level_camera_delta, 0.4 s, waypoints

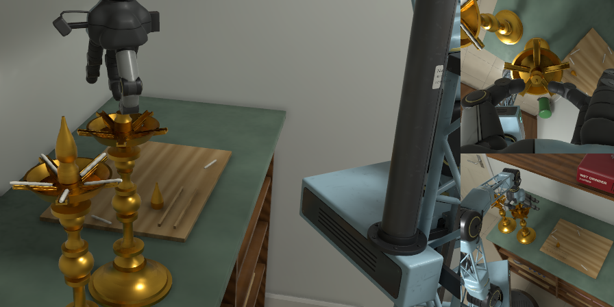R -171 384 1000, -1 100 0, -35 0 94, 41, tips 0 -34 159, 30 122 159, 0 30 160, -30 123 159. Base. Camera 756, 1 43 90, 100 -3 0

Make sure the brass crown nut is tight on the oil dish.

R500502500500479500499t500502499i500503498m500501500r500502498 B500500500
